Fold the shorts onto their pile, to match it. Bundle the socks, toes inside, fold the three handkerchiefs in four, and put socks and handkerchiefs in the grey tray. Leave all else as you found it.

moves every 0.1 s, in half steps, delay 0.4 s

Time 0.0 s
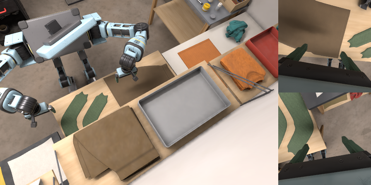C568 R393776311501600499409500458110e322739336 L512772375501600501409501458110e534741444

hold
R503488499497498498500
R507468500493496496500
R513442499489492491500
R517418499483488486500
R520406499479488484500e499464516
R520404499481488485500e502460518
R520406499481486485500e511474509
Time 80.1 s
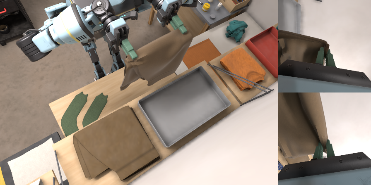C568 R514636329554509416505400493012e418662353 L561636359554509416504400493008e586668445

B510466500
B510465500
B511463500
L500498500 B511463500
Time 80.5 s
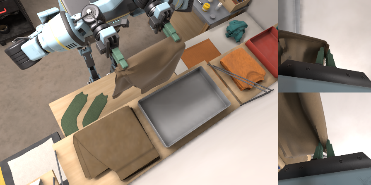C568 R506636320554509416505400493012e409662343 L553636349554509416504400493008e578668435

B511463500
B511463499
B511463499
B511464500
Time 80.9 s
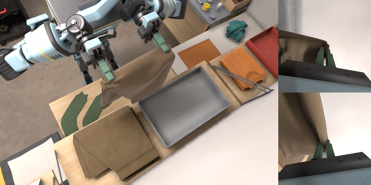C568 R495636307554509416505400493012e399662331 L542636337554509416504400493008e567668423

B511466500
B510468500
B509470500
B508472500
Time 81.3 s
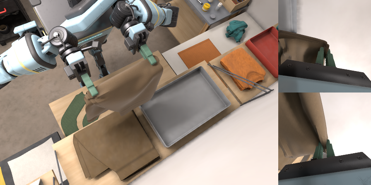C568 R484636294554509416505400493012e387662318 L530636324554509416504400493008e555668410

B507475500
B506479500
B506482500
B505486500
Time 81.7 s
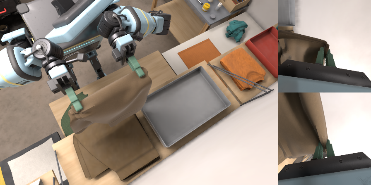C568 R474636283554509416505400492012e377662306 L520636312554509416504400492008e545668398

B503490500
B502493500
hold
hold
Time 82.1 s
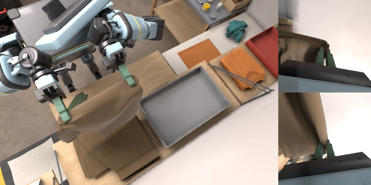C568 R467636275554509416505400493012e370662299 L513636304554509416504400492008e539668391

hold
hold
hold
hold
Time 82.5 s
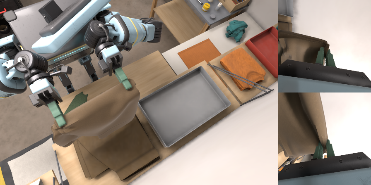C568 R465636272554509416505400493012e368662296 L511635302554509416504400492008e536668388

hold
hold
hold
hold
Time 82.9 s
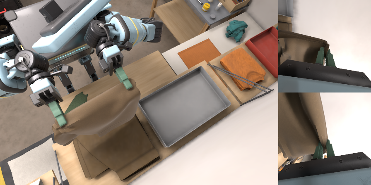C568 R465636273554509416505400493012e368662296 L512636302554509416504400493008e537668388

hold
hold
hold
hold
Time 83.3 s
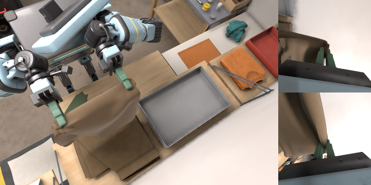C568 R465636273554509416505400493012e368662296 L512636302554509416504400493008e536668388

R507500490 L507500490
R513500477 L513500477
R520502463 L520500463
R525500454 L523500453
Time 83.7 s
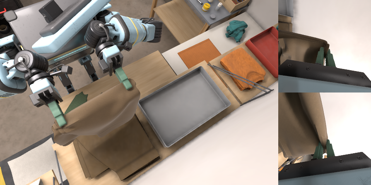C568 R465636272554509416505400493012e368662296 L512636302554509416504400492008e536668388

R527500451 L526502450e493506486
R527500451 L527500451e492504487
R526500453 L529500452e491508485
R526502453 L527504451e490510482
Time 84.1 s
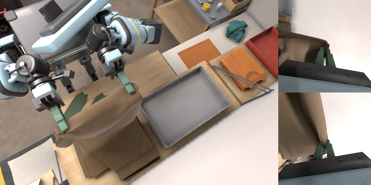C568 R468636268554509416505400492012e370663295 L514635297554509416504400492008e536670386

R527502451 L527502451e489510481
R529502452 L527502451e486506481
R527504451 L526504453
R526502453 L528502454497500501500
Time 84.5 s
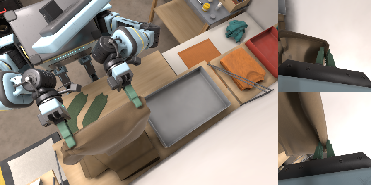C568 R474636257553509416505400492012e375665294 L520636286554509416505400492008e534671382

R528504454 L528506454
R528508454 L529508452
R530512455 L530510455
R527516455e534506506 L527514455e482504481
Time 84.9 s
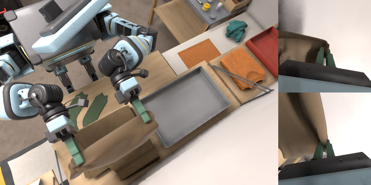C568 R480637246553509416505400492012e382667294 L527637275554509416504400492008e530672378

R527520458 L526520457
R523524465 L523526465
R509538487 L509538487500502500500
R493546510500500500500 L495544511
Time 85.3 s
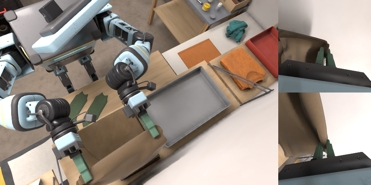C568 R487639235554509416505400492012e390669294 L533639265554509416505400493008e526675372

R484544525502500501500 L485544526502500501500
R479540532 L481540533e535514520
R477540535502500501500 L480540535502500501500
R477538535503500502500 L479540536503500502500
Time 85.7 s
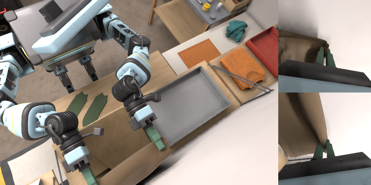C568 R491645228554509416505400492012e394672294 L537645257553509416505400492008e524678370

R477538535 L477538535
R476536537503500502500 L476534537503498502500
R478536538e467504495 L478536538
R478536538503502502500 L478538538503500502500
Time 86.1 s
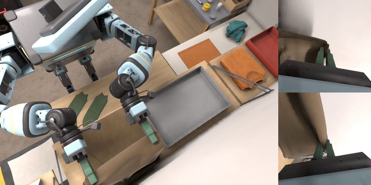C568 R487655235554510416506401491012e386676290 L534655264553510416505400492008e532682374

R477538535505502503500e489502498 L479540536505500503500e518528509
R478540533505500503500 L480538535505500503500e512532503
R478542533505498503500 L479542532505500503500e508544495
R478542533505500503500 L478540533505500503500e508544498
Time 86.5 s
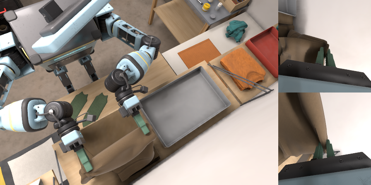C568 R482663243553513417507401489012e379678288 L528663272553513416507401489008e537687378

R479544532505500503500 L481544533505498503500e507550497
R481540533505500503500 L484540532505498503500e504542498
R484534525505500503500 L484534525e503528499
R489526517503500502500 L489524517502500501500
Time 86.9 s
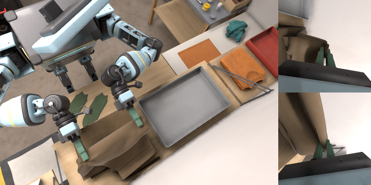C568 R477672251553517417509401486012e373680287 L523672280552517416509401486008e541694379

R495514508 L495512508
L499502502502500501500
L500500500
hold
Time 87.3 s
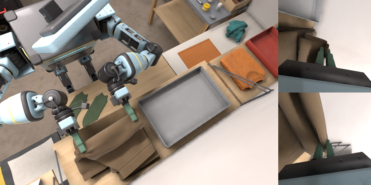C568 R473681257553521418512402482012e369682286 L519681287552521417512402482008e542703379

hold
R497506508502500501500 L497506508502500501500
R493514514503500502500 L493514514
R488522518505500503500 L490524520503500502500
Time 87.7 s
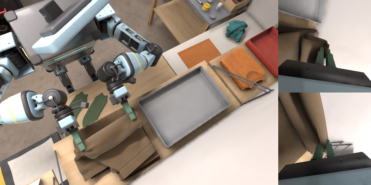C568 R472682258552522418512402481012e369683286 L518682288552522418512403481008e542704379

R485530523505500503500 L485532523507500504500
R485534526505502503500 L484534525507500504500
R485534526507500504500 L485534526508500503500e504508505
R485534526508500505500 L486534525508500503500e502508504
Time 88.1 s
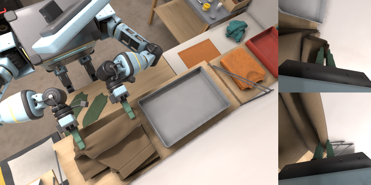C568 R471685261552524418513403480012e369683286 L517684290552523418513403480008e543705379

R484536525507500504500 L486534525507498504500e502510504
R486538522507500504500 L486538525508498505500e502510504
R487536520508500505500 L486538522508500505500e500516500
R489530517507500504500 L489530517507500504500e500514500
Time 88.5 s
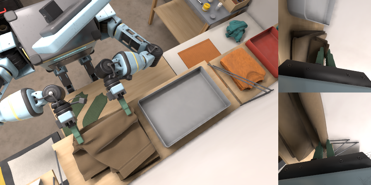C568 R467692266551529419516404475012e367685285 L514692296551529419515404475008e543708380

R492522512505500503500 L492520512505500503500
R496510507 L497510505
hold
L503502499
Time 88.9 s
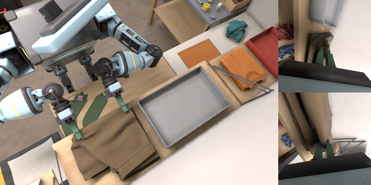C568 R464700271550535421519407470012e366686285 L511700301550535421519406470008e544710381

L503502499502500501500
hold
hold
R502498497502500501510 L502496497500500500512
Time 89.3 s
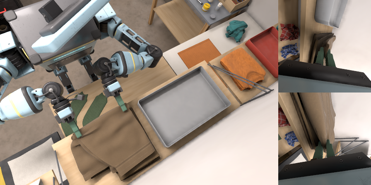C568 R463702273550537422520407469012e365687285 L510702302550537421520407469008e544712381

R503492495502500501520 L503492495500500500524
R504492493 L502490497
R502494497 L501488498
R500494500 L499492502
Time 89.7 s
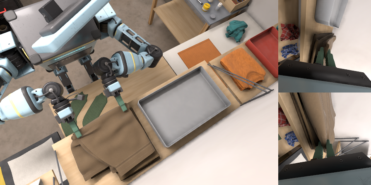C568 R463701273550537422520407469015e365687285 L510702302549537421520407469008e544712381

R496494509 L495496508
R490496520 L488496518
R484496525 L484496525
R479496532 L480496530
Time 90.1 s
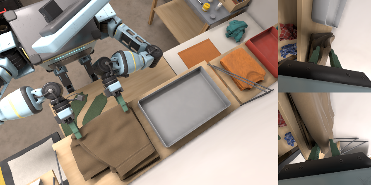C568 R464700272550538422521407468032e365686285 L510700301549537421520407469032e544711381

R477496535 L479496536e497486498
R480494535 L479496536
R483496530 L481496528
R489498517 L489498517
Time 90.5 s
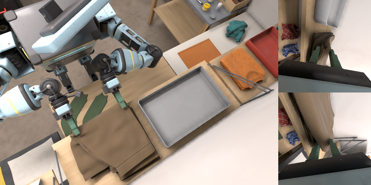C568 R461699276550538422520407468032e365685285 L508699306549537421520407469032e543710381

hold
hold
hold
R503494499505506496500
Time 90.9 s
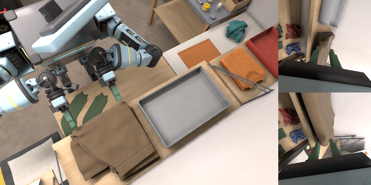C568 R457698283550537422520407469032e364684286 L503698313549537421520407469032e543709380

R503486499510510492504
R504478498517514489500e514484504
R505472496522518485500e520482506
R507470497523520484500e523482505
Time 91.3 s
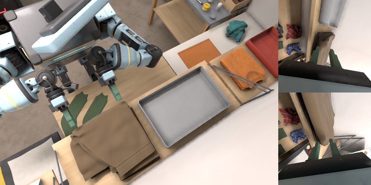C568 R457698283549538422520407468032e364683286 L503698313549537421520407469032e543709380

R507470497523522484505
R505470496523522484500
R505470496523520484500
R505468496523520484500e515476510
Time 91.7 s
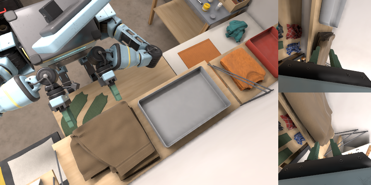C568 R458692283544544422506412454036e367681286 L503698313549537421520407469032e543709379

R507470497524522485505e511462517
R507470497523522484500e510470514
R506470499523520484503e513476513
R507470497523520484500e514478512
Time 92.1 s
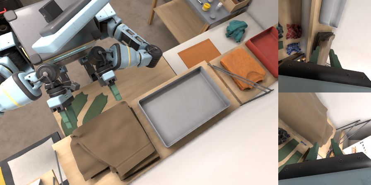C568 R459686282538553424487422439041e372677288 L503698313549537421520407469032e543709380

R507470497523520484500
R507470500523520484500
R508470498523520484505e515478514
R508468498523520484500
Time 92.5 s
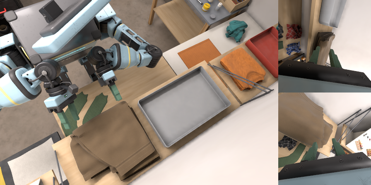C568 R460679282533562429468437430049e375671291 L503698313549537421520407469032e543709379

R506468499523522484500
R507470500523522484500
R508470498523520484505
R508470498523520484500
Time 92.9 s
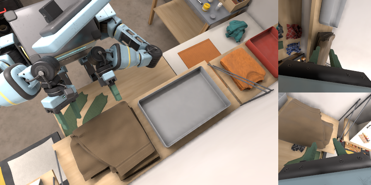C568 R462672281530571436450455426054e378667293 L503698313549537421520407469032e543709380

R508470498522520485500
R507476500518516488500
R503482499513512492500
R503490499
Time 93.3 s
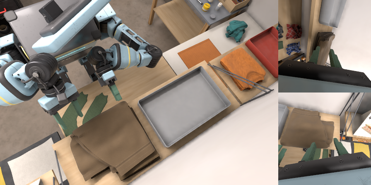C568 R463665281530578445433476429059e383664296 L503698313549537421520407469032e543709379

R501496498501502498500
R500500500
hold
R497502501500498500500 L499502502503500499503
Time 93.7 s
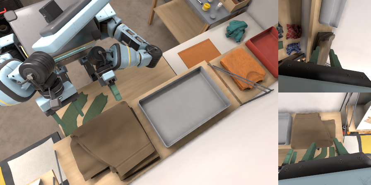C568 R465661281530582452425490435059e386662298 L503698313549537421520407469032e543709379

R492512505501494503500 L496504509508502498500e502484504
R483526511500490507497e476502494 L491508518514506500504e506472509
R472542520502486511500e466508490 L485518531523510498500e509466515
R465554527505482515500e459514485 L483526541530512498505e509460515
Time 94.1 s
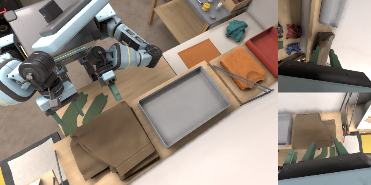C568 R465660281531582452424490435059e387661298 L503698313549537421520407469032e543709379

R464562526505480518500e460520484 L480530545533512497500e508460517
R464566522505480518495e460520484 L480536545535514497504e504470512
R465570520506480516500e462524485 L482538543534514499500e502480511
R468574520505478515500e465528484 L482540543534514499500e502482508
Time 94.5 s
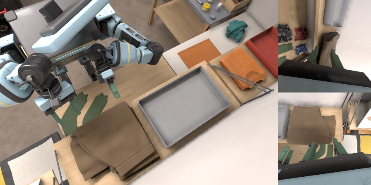C568 R460668284529584455431486429056e382663296 L501701318546547425517412455044e544704381

R467576517503478517500e462522489 L478544541533514500500e504476512
R469576515505476515500e461520491 L475546539531516501500e506466516
R470582514505476515500e464532486 L470554538531520504500e505470515
R471586512503474514500e468542484 L464558534530520505503e499476509
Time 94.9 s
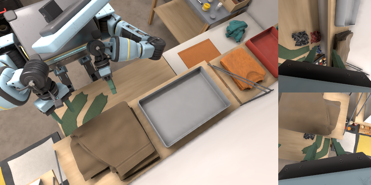C568 R452683289525589462445481419051e373667292 L497709328539565435510426433048e545697384

R471590512504474512500e469546485 L459564530530520505500e492478497
R469594511504474512500e470546488 L453570529530520505500e488490482
R471594507504474512500 L449572527530520505500
R474596507504474512500 L449574524530520505500
